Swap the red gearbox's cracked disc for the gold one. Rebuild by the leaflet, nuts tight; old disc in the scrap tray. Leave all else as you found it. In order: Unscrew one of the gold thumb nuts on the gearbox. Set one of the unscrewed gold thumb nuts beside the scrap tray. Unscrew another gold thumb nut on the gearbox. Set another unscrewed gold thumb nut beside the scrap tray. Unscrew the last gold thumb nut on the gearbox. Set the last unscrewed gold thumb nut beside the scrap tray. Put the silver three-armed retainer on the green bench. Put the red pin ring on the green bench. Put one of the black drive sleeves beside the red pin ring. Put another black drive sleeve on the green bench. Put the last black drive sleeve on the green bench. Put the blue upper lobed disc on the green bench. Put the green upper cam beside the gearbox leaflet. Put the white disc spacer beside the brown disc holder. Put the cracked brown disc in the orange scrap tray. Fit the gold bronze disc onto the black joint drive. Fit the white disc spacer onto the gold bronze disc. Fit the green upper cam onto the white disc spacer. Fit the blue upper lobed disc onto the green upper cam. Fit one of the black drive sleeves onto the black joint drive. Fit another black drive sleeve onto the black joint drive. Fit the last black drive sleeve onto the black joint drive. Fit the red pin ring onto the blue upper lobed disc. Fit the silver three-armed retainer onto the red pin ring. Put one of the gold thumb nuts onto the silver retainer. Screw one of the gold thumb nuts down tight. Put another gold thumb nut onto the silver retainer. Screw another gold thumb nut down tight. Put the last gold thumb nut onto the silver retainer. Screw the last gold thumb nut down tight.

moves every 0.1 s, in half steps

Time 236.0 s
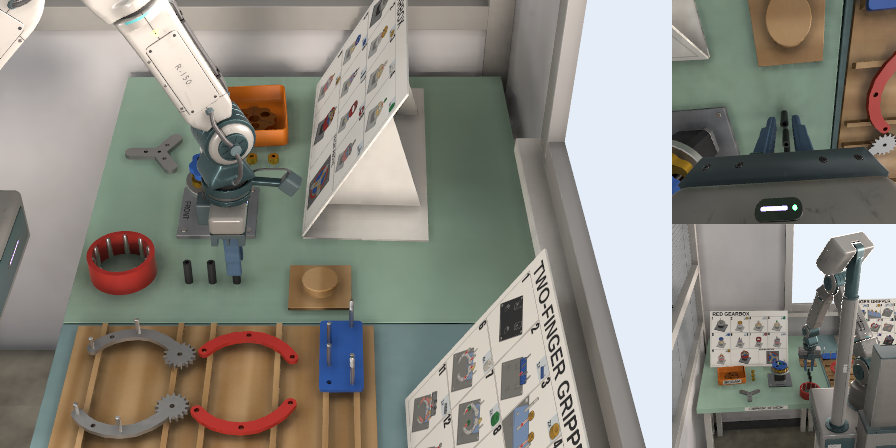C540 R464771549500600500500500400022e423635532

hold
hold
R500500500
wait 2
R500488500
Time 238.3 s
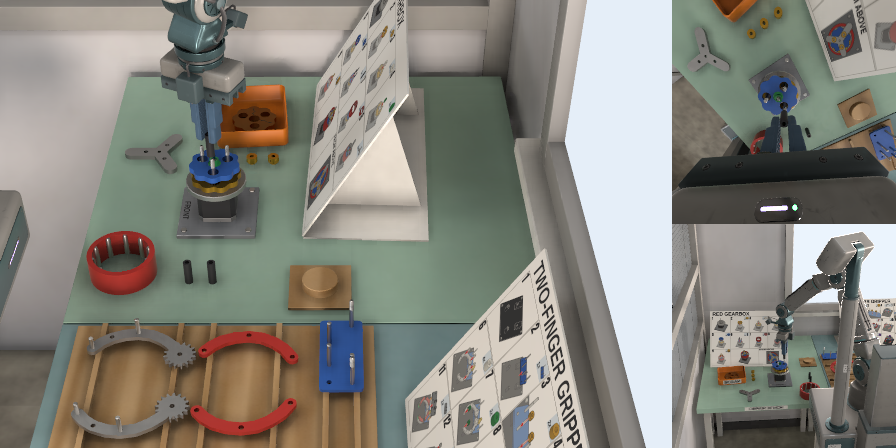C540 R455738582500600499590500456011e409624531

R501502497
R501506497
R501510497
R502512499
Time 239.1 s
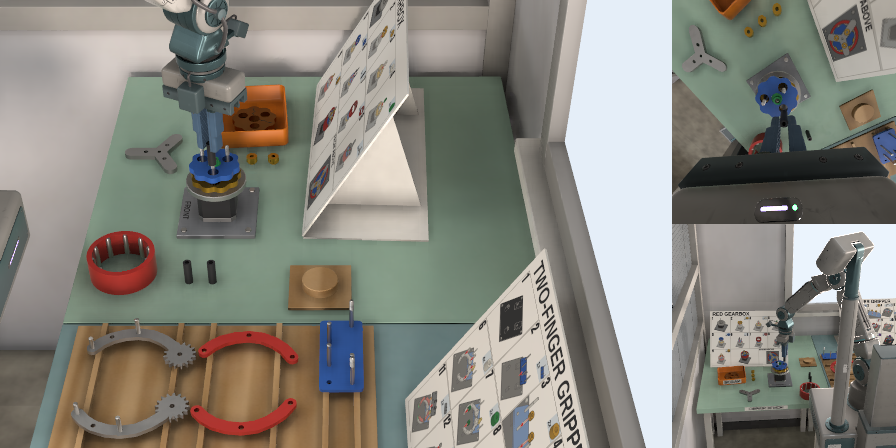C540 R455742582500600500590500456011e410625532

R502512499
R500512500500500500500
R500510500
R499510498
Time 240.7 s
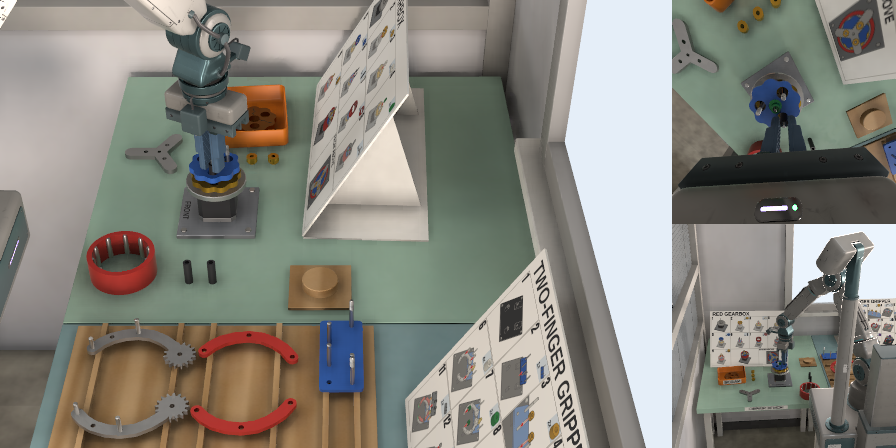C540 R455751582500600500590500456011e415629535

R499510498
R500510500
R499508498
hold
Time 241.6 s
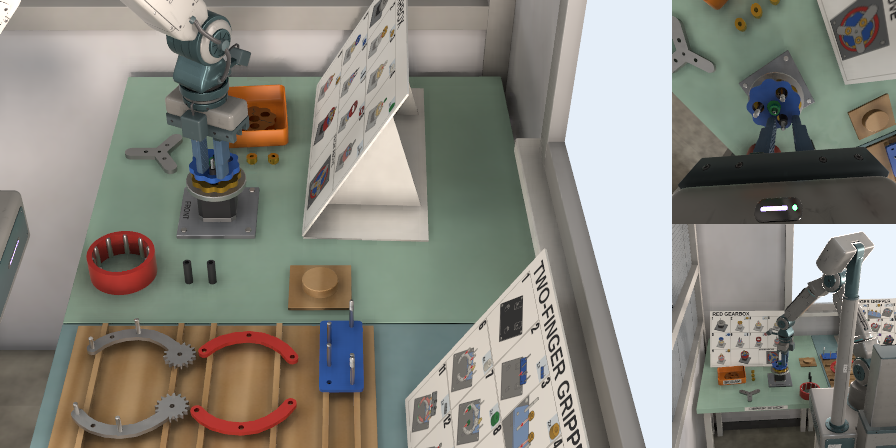C540 R455753582500600500590500456023e416630535

R501492502
R500478500
R500462500
R497450499500502500500
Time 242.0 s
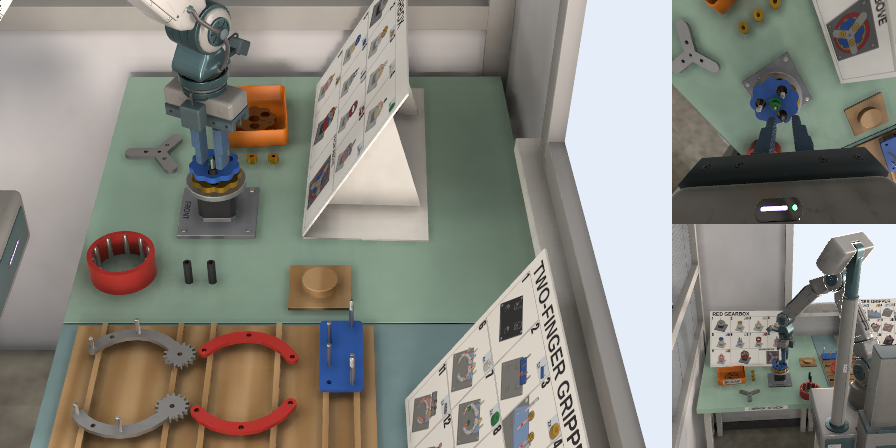C540 R455747582500600500590500456023e414628534

R499452485500514500500
R499466462500534500500
R501490436500554500500
R501514415500570500500
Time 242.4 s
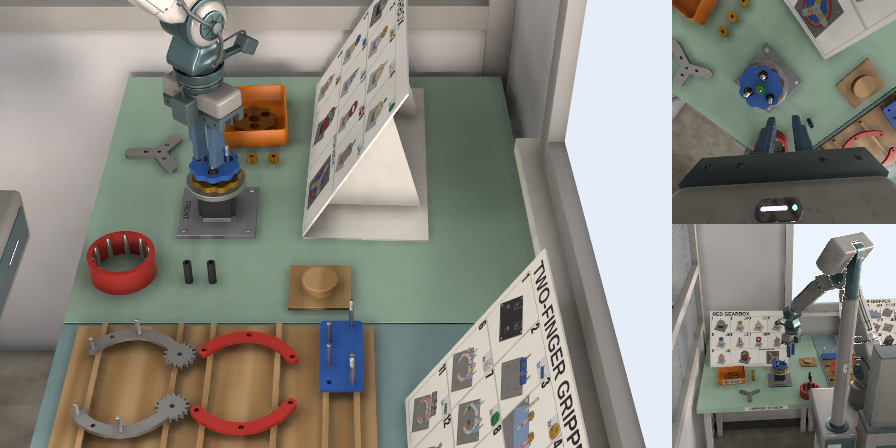C540 R455742572501600500573499432023e408623530

R500536404501578502500
R501554406501582502500
R502566417500582500500
R501576436500576500500
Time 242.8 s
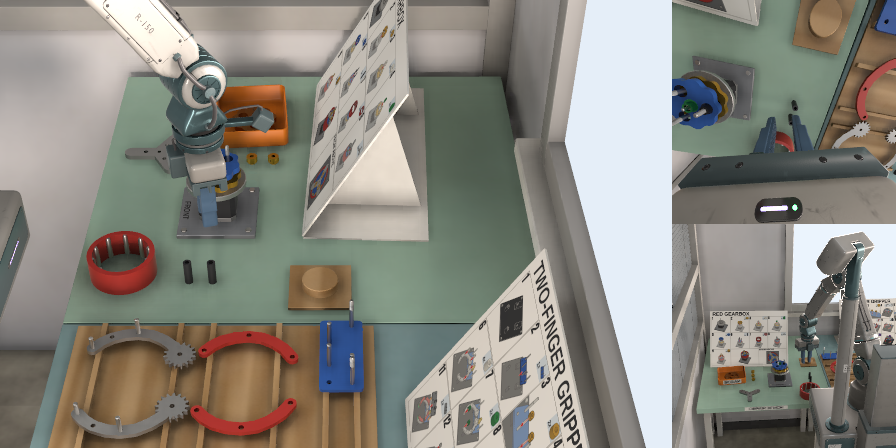C540 R455754553500600500521500402023e409623527

R501568456500558500500
R501552477500532500500
R501530493
R499512498499502498500
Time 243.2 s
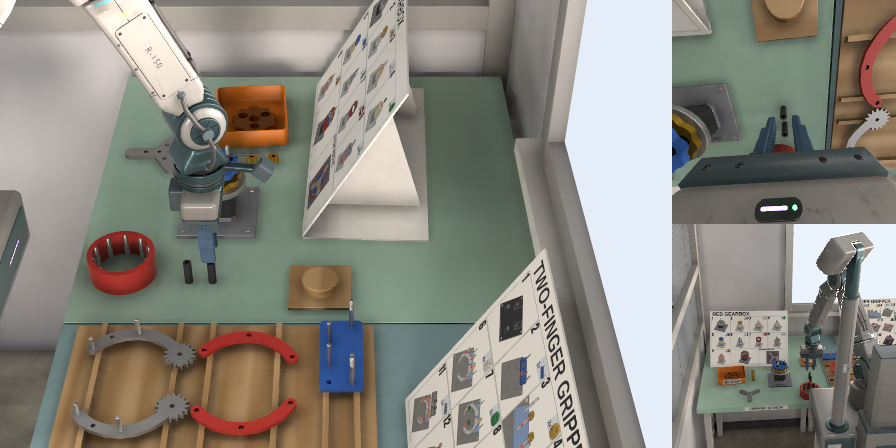C540 R455764549500600500500500400023e416628530

hold
hold
hold
R501508502
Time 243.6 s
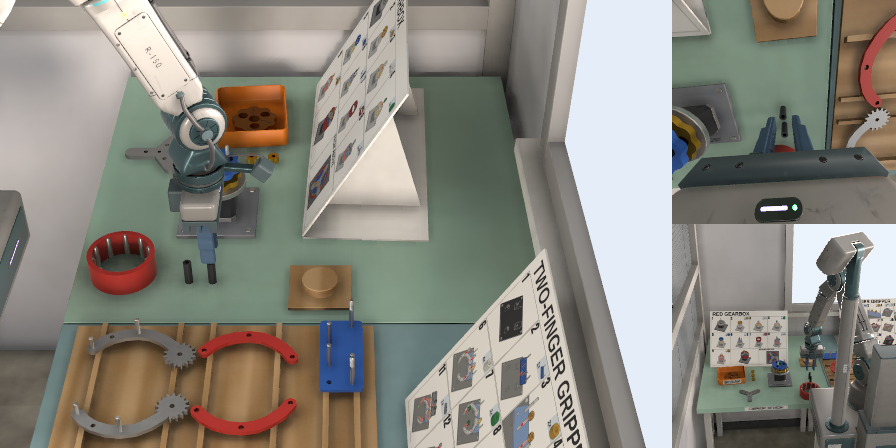C540 R455764549501600500500500400023e416628530

R499516503
R499522503
R500522500
R500520500
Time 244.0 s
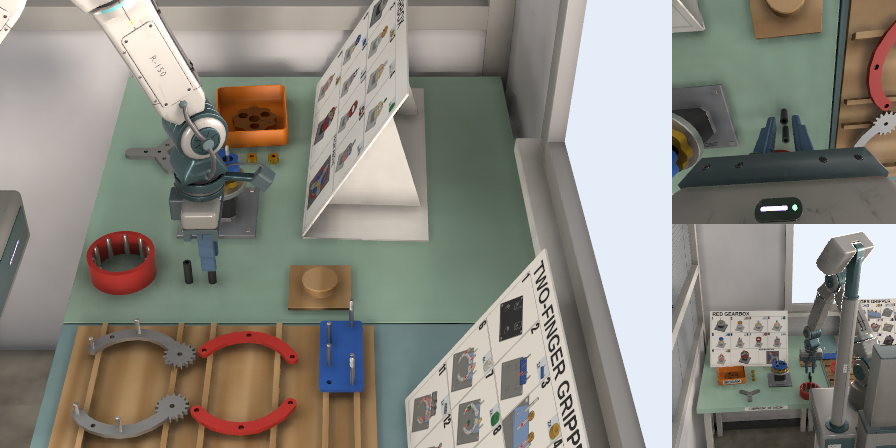C540 R455769549501600500500500400023e418631532

R500516500
R500510500
hold
hold
R500498500501500502486
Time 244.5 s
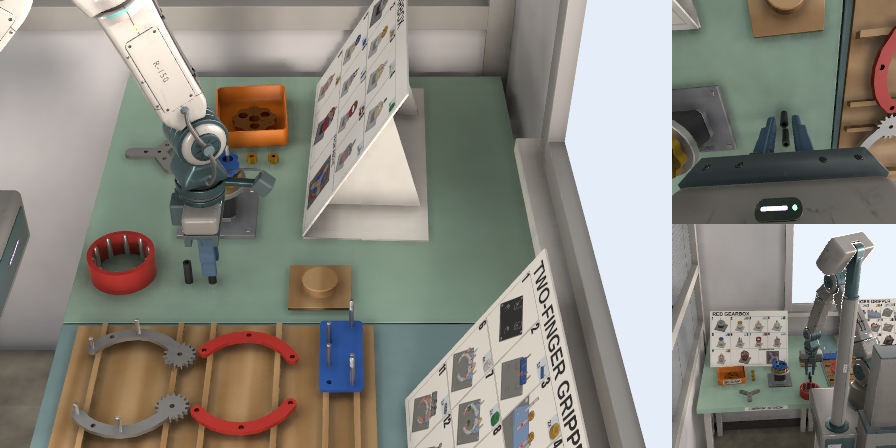C540 R455771549501600500500500400023e420632533

hold
hold
hold
hold
hold
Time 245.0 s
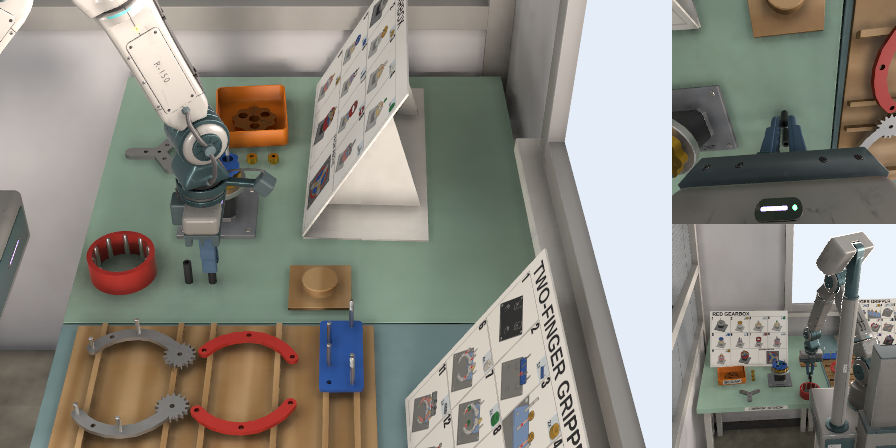C540 R455770549500600500500500400011e420632532

R500486500
R500466500500498500500
R499436507500492500500
R501412518500486500500
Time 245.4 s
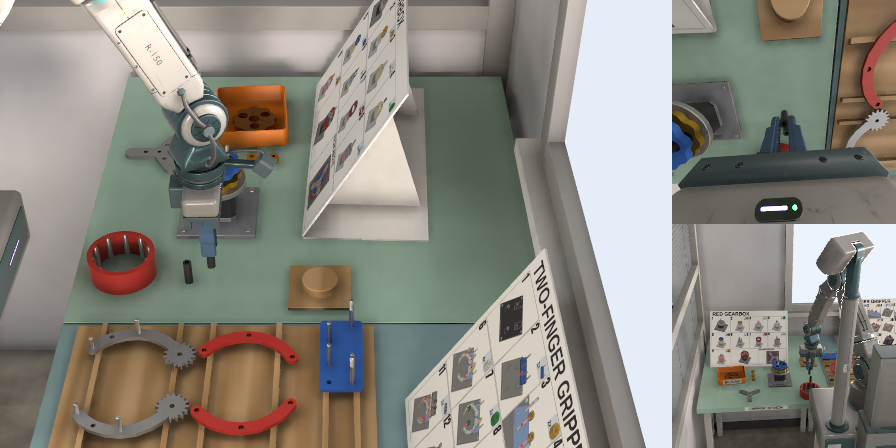C540 R455761550500600500504500400011e415628530

R504402537500484500500
R504404553500482500500
R506416570500482500500
R508428582500482500500
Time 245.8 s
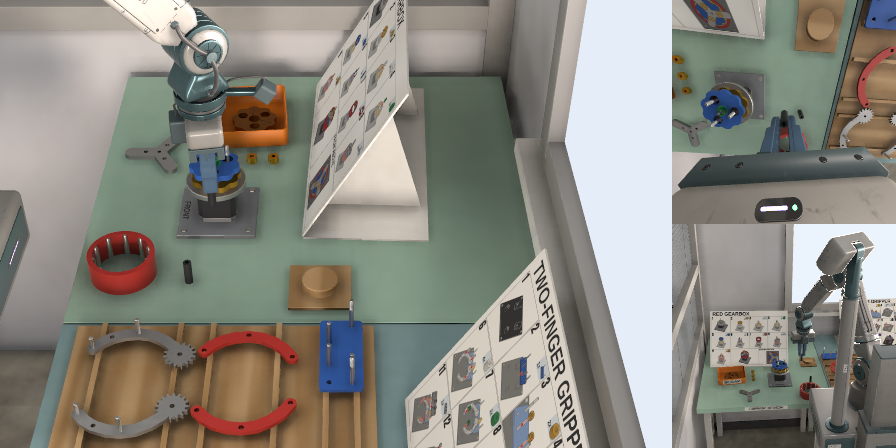C540 R457741563500600500517500401011e404621528

R511444594498480501500
R511460603500480500500
R510482602500482500500
R510500593500486500500
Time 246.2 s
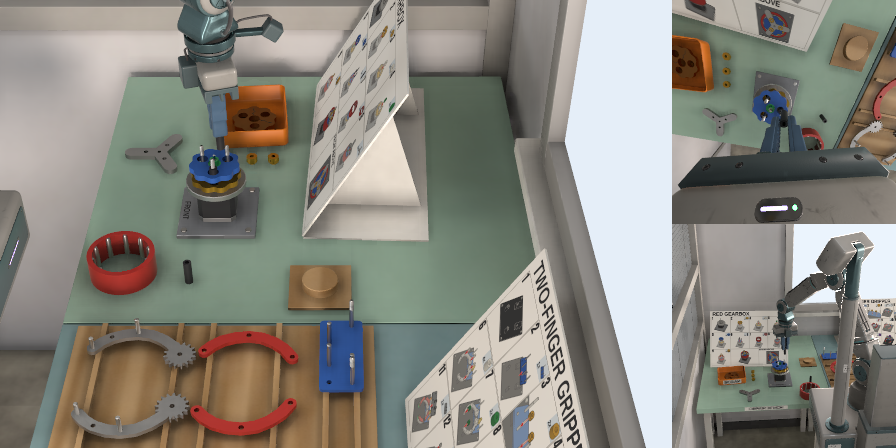C540 R459734584500600500530500405011e405623535

R508516564500492500500
R504524532
R502518508
R501506502
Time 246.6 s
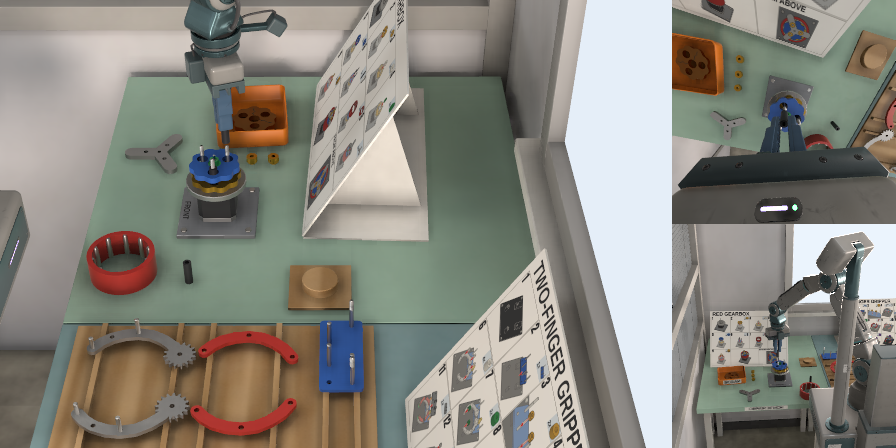C540 R460738591500600499532499405011e408627541

hold
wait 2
R501502497
R501506497
R501510497
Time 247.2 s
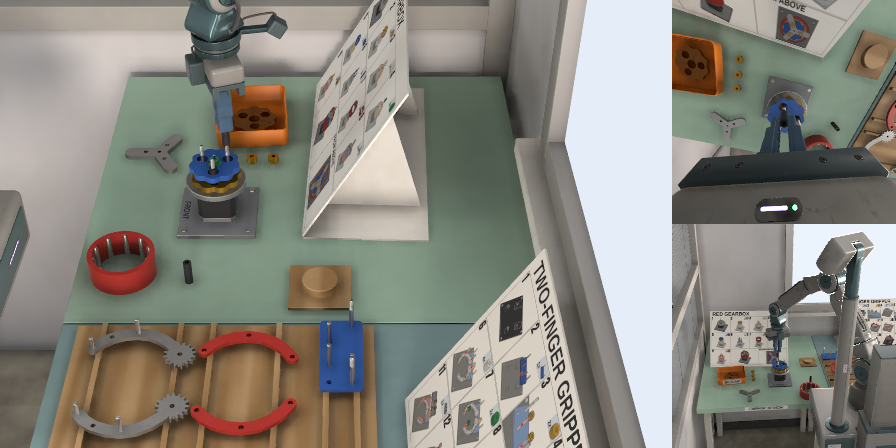C540 R460739590500600500532500405011e409627541

R499510498
R499510498
R500510500
R500512500
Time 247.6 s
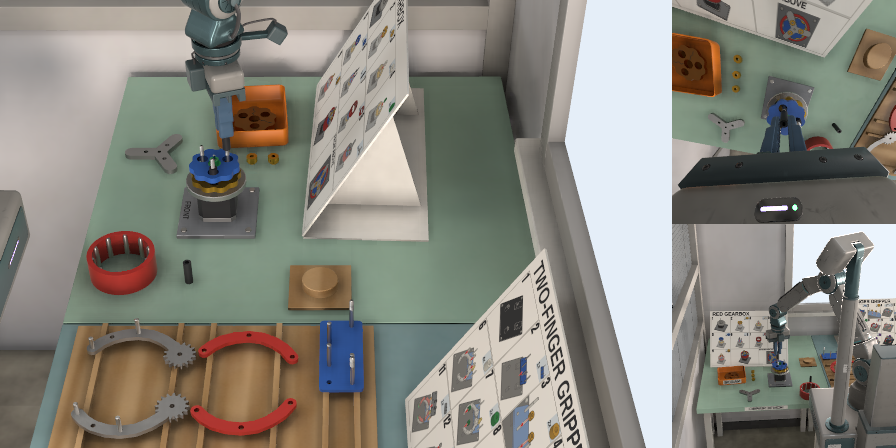C540 R460741590500600500532500405011e409628541

R500512500
R500510500
R500510500
R500512500
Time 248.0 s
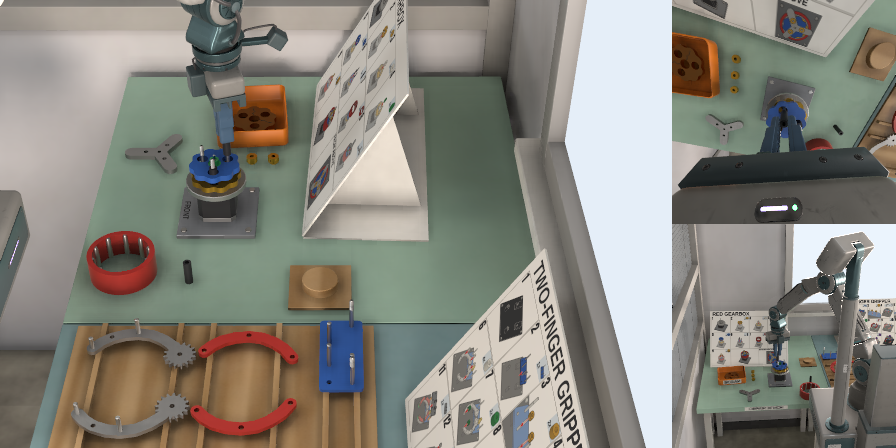C540 R460744590500600500532500405011e410629542

R499512498
R499510498
R499510498
R500512500
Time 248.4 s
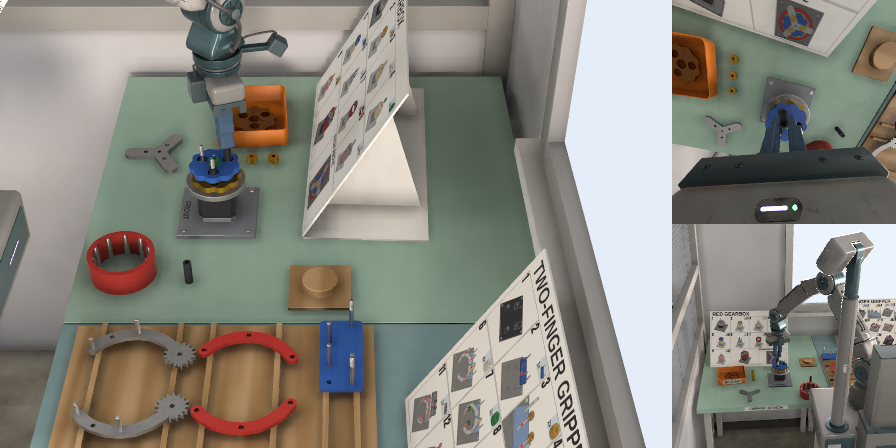C540 R460746590500600500532500405011e411630543

R500510500
R500510500
R499510498
R499510498
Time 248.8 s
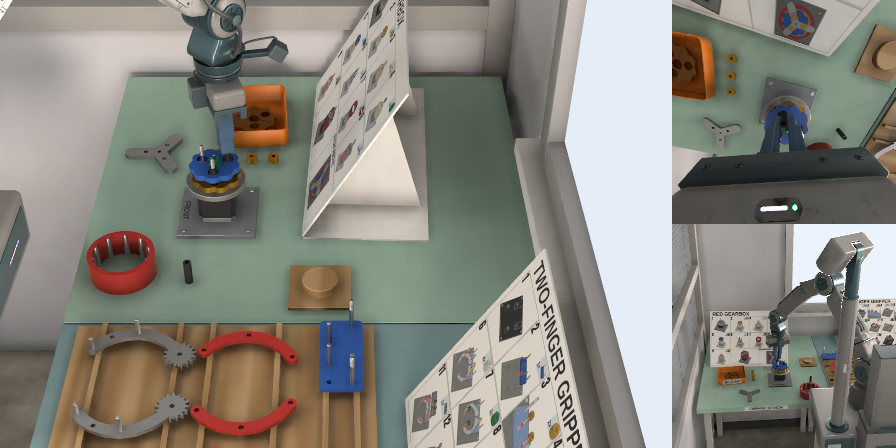C540 R460748590500600500532500405011e412631544

R500510500
R500510500
R500510500
R499508498
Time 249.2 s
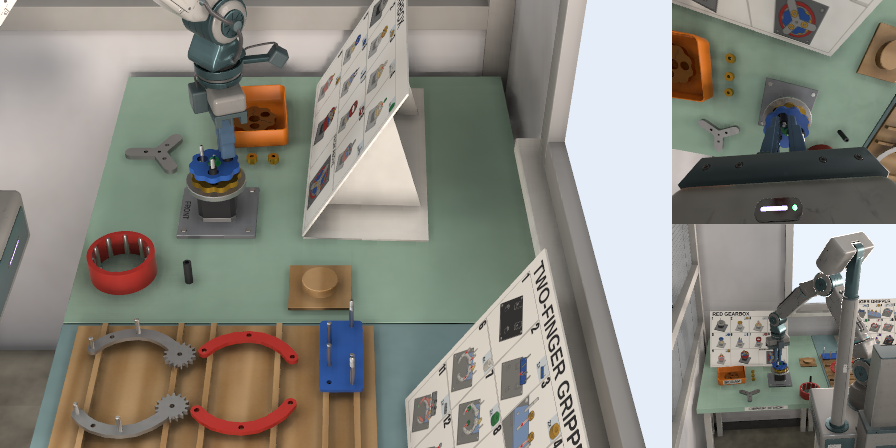C540 R460751590500600500532500405011e413632544

R499510498
R500510500
R500510500
R499508498
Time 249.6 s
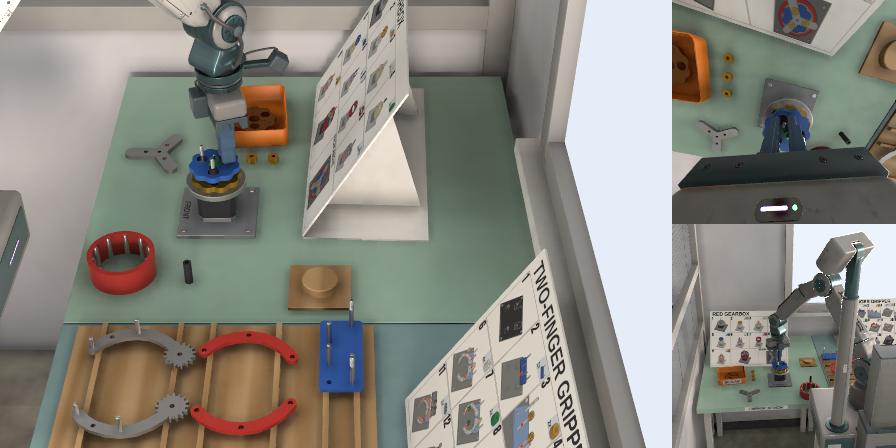C540 R460753590500600500532500405011e414633545

hold
hold
hold
R500500500501500502511
hold
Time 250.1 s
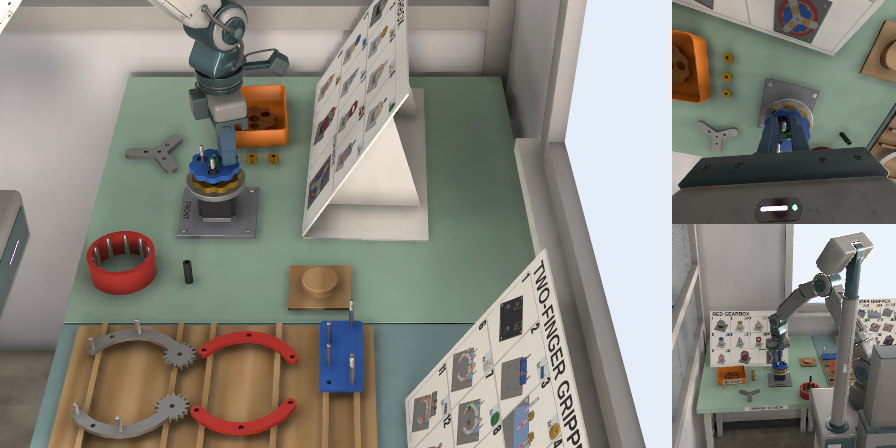C540 R460753590500600500532500405022e414633545

hold
hold
R500492500
R499480498
R499464498
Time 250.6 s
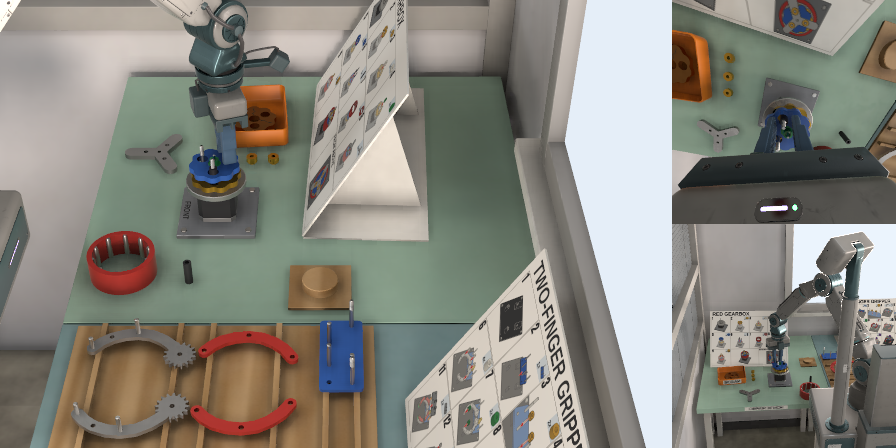C540 R460751590500600500532500405022e414632544

R499450498
R497448486500502500500
R488458461500508500500
R480474434500514500500
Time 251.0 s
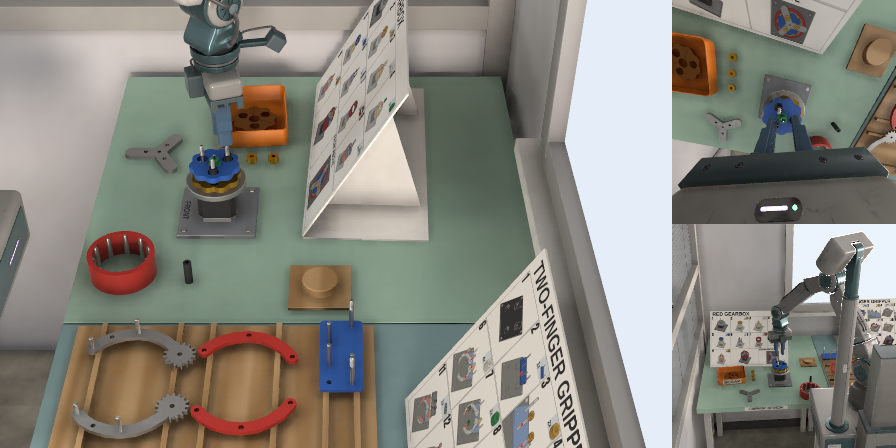C540 R458741587500600500530500405022e409627539

R473492412500516500500
R469510403500518500500
R469526401500520500500
R470540407498520501500
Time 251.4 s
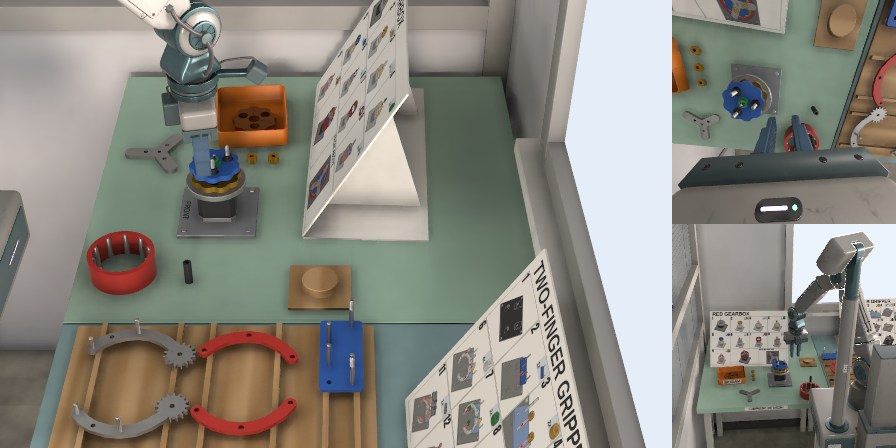C540 R452743567500600501517501401022e402620530

R473556412498520501500
R477568428500518500500
R482578446500518500500
R488570466500514500500
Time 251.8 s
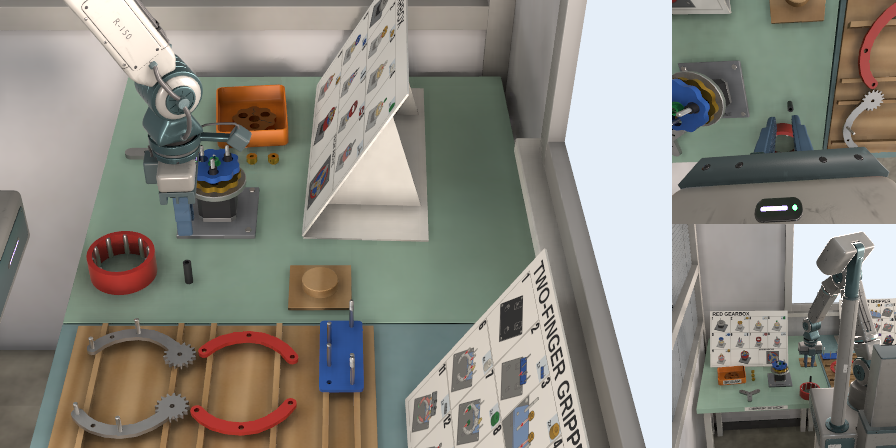C540 R447757551500600501503501400022e407622529

R495552482
R499528494
R499512498
hold
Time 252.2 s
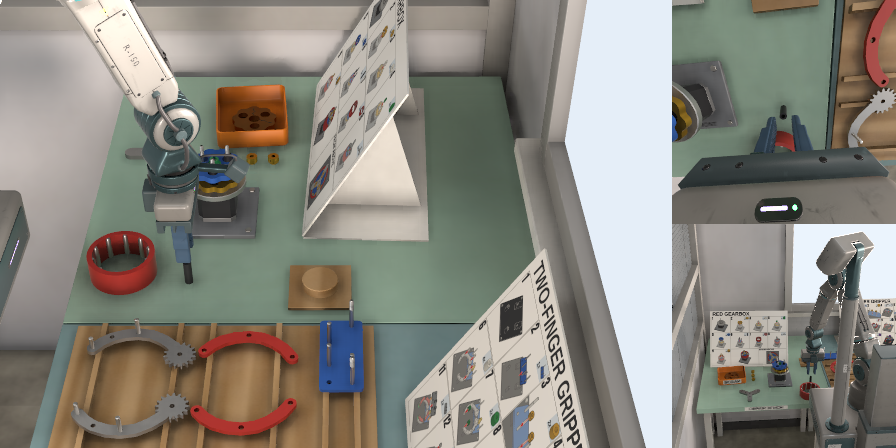C540 R447764549500600501500501400022e412626530

hold
hold
R501506502498500501500
R501514502
R501522502
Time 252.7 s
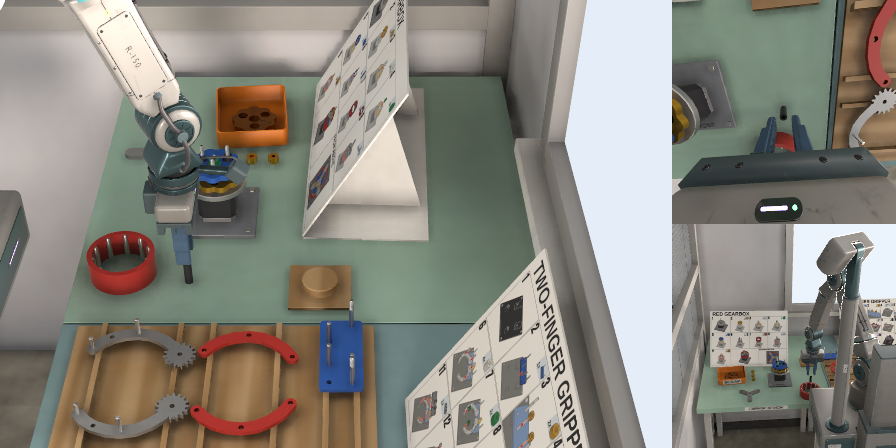C540 R446766549500600500500500400022e413627532

R500522500
R500520500
R500516500
R500510500
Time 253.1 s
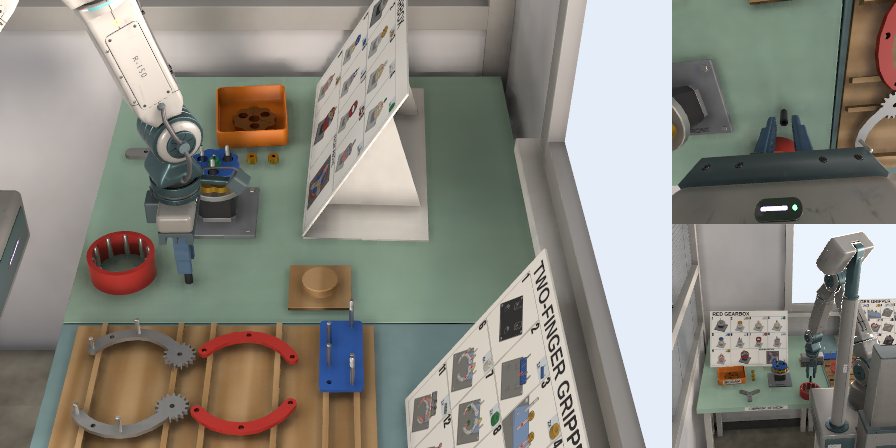C540 R446770549500600500500500400022e416630533

hold
hold
R500498500500500500487
hold
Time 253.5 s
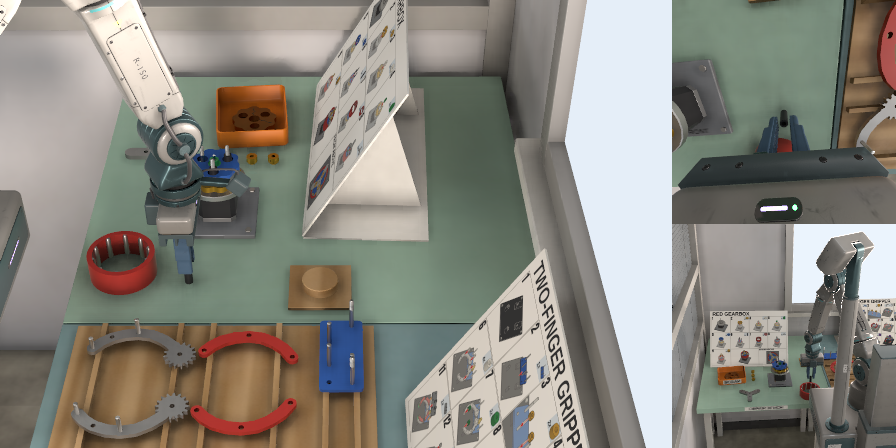C540 R446770549500600500500500400010e417630533

hold
hold
hold
R500500500500500500497
R500500500500500500506
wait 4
R500484500
R500466500500502500500
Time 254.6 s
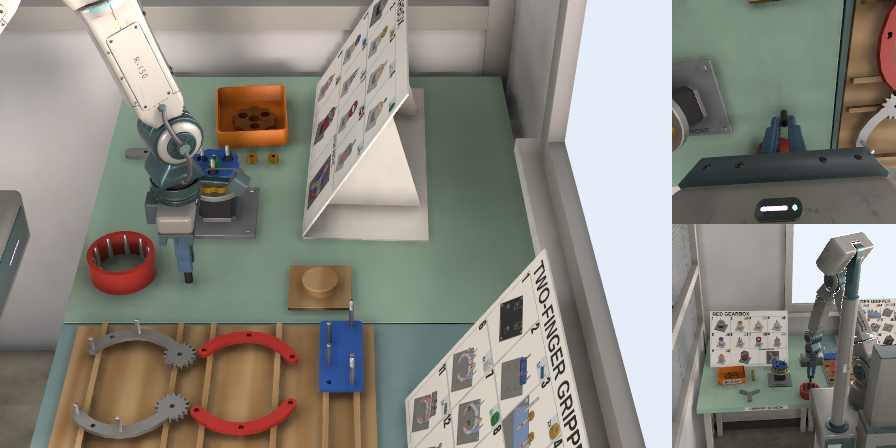C540 R447769549500600500500500400011e416629533

R499436507500508500500
R501414518500516500500
R503402535500518500500
R504404553500520500500
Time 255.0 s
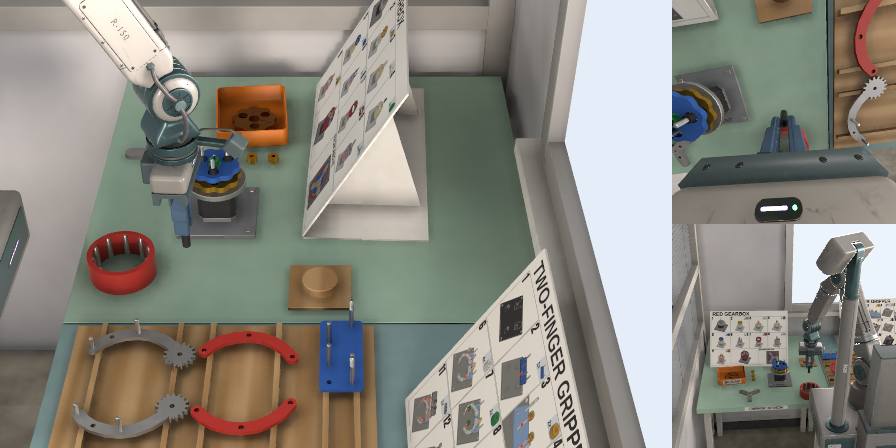C540 R447753553500600500491500400011e403621530

R506416570500520500500
R507428583500520500500
R509444595501520502500
R508460603501520502500
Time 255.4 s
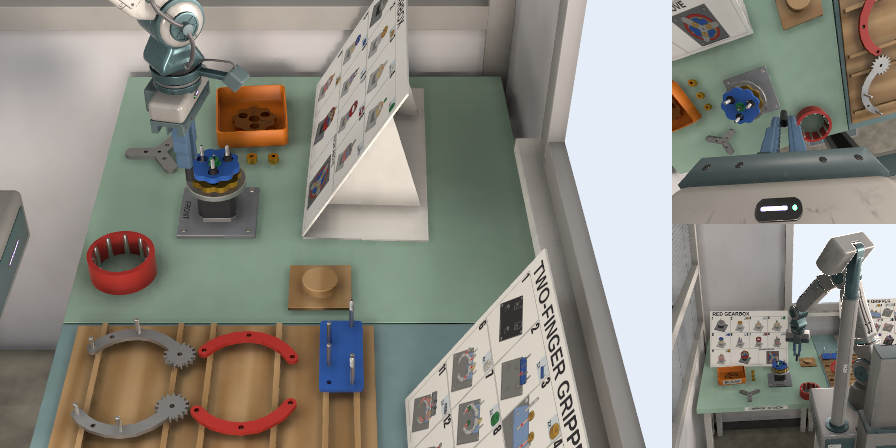C540 R448737570500600500476500403011e396618533

R508482603500520500500
R508500594502516499500
R505516563502510499500
R503524530
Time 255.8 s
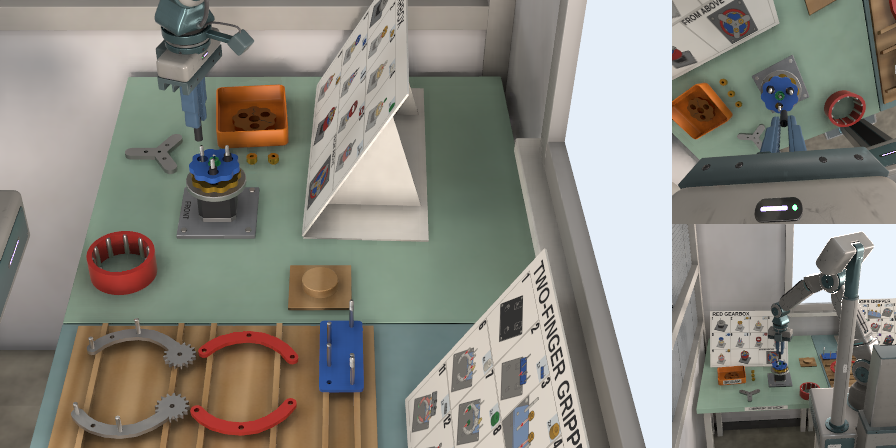C540 R450736589500600499464499407011e398623543

R501516511
hold
hold
hold
R501502497
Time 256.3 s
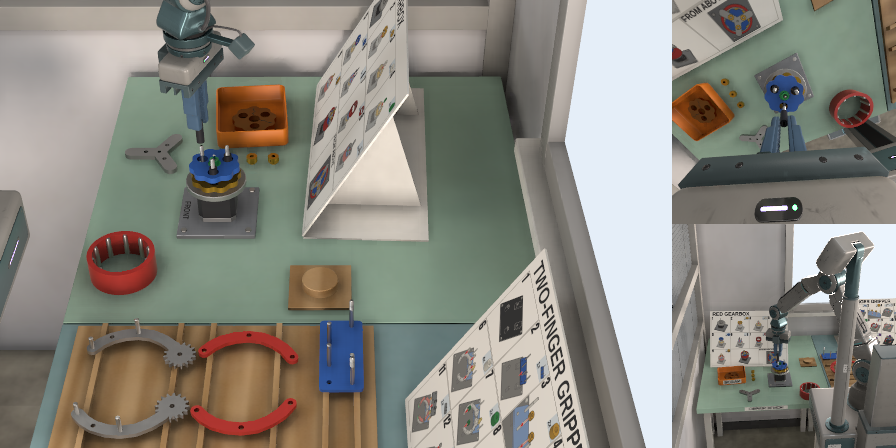C540 R450738591500600500464500407011e399624544

R500506496
R500508496
R499508498
R500508500
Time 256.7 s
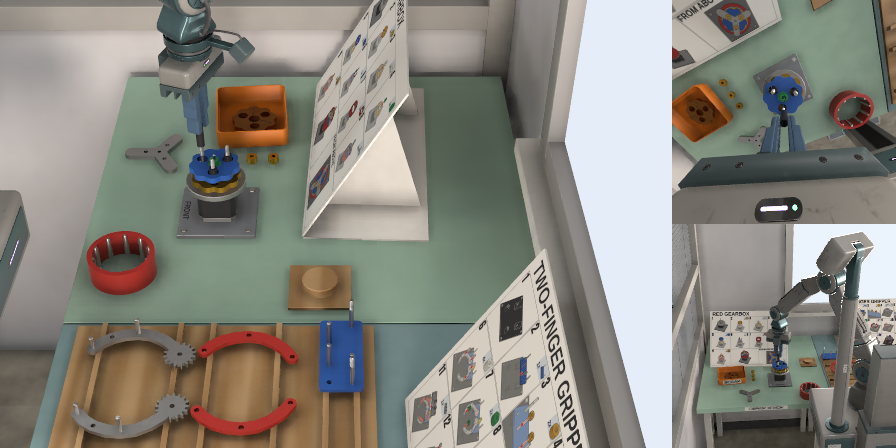C540 R450739590500600500464500407011e400624544

R500508500
R500508500
R500514500
R500500500
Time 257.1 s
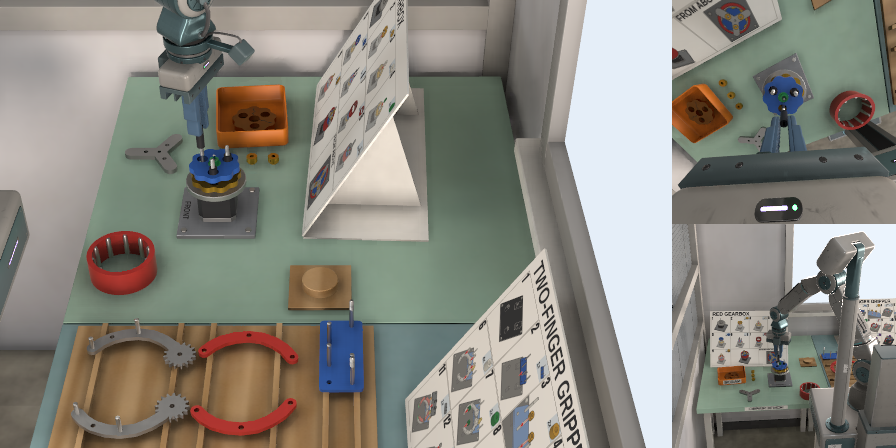C540 R450740590501600500464500407011e400624544

hold
hold
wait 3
R501500502
hold
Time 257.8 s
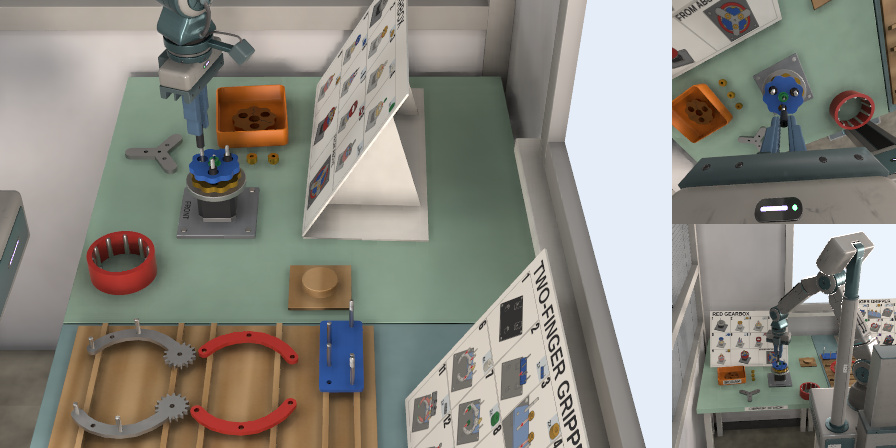C540 R450740590500600500464500407011e400624544

R501502502
R503500501
hold
R501500502
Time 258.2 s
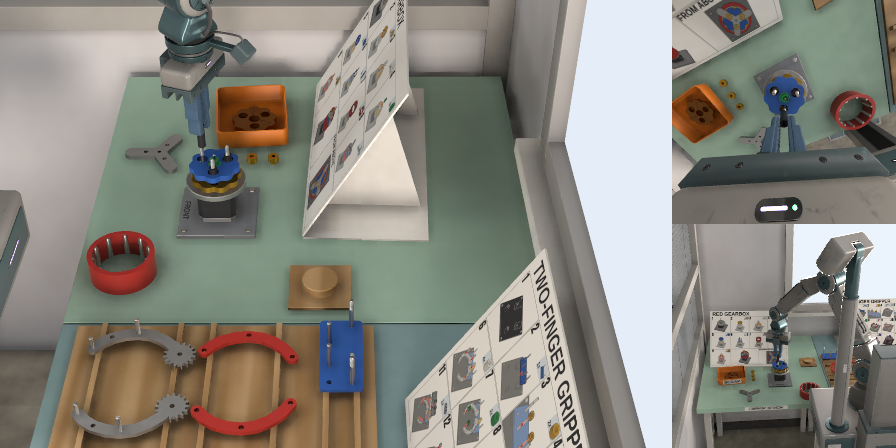C540 R450740591500600500464500407011e400625545

hold
R498500501
hold
R497500499
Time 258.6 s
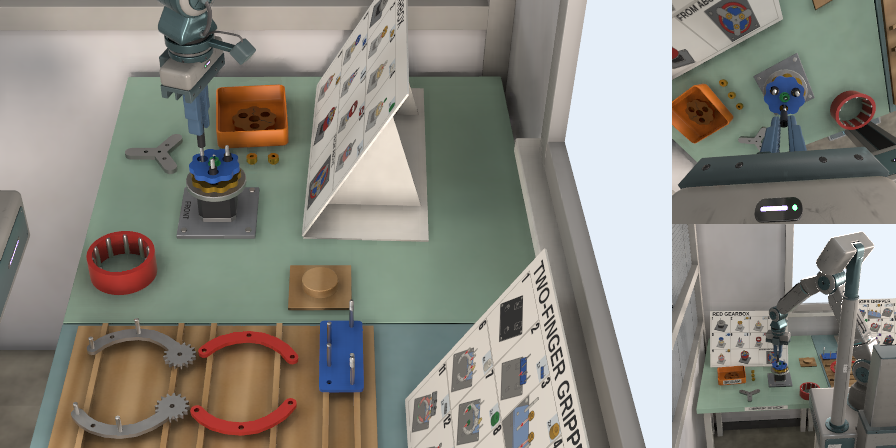C540 R450740591500600500464500407011e400625545

hold
R499500498
R501500497
R504500498
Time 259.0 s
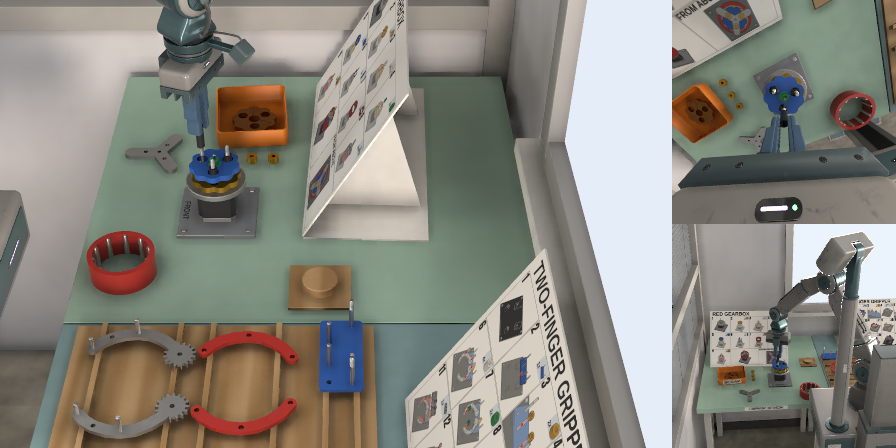C540 R450740590500600500464500407011e400624545

R503500501
R501502502
R498504501
R500508500
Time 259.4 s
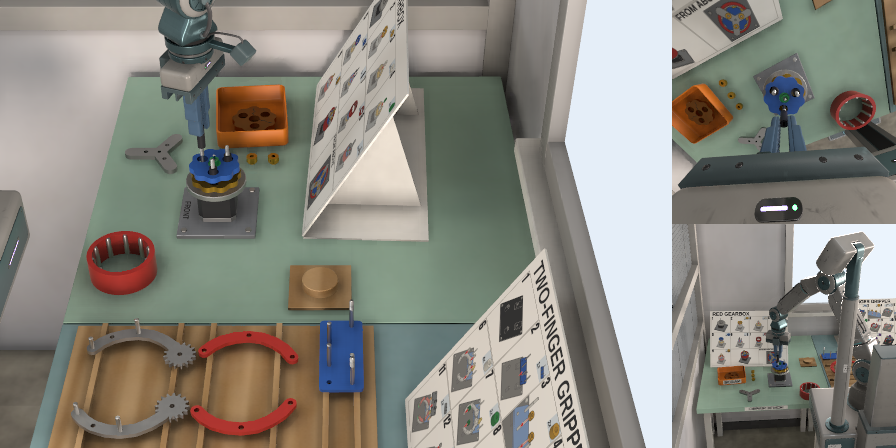C540 R450740591500600500464500407011e400625545

R500510500
R500510500
R500510500
R500510500
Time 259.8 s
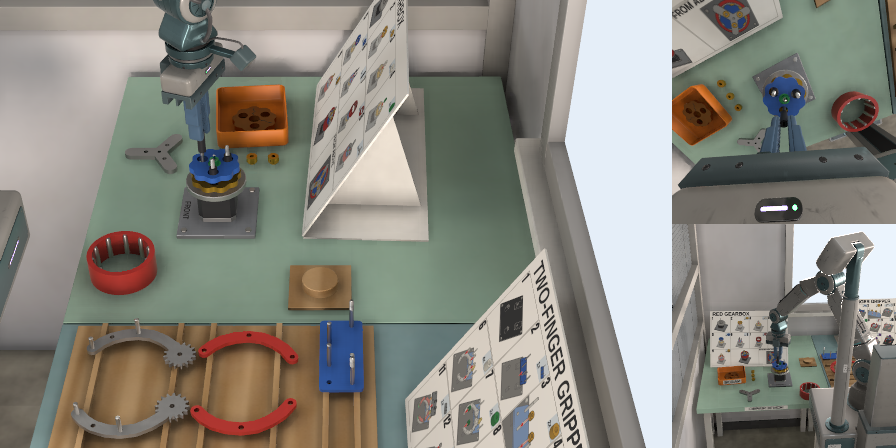C540 R450743591500600500464500407011e401625546

R500510500
R500510500
R500510500
R500514500
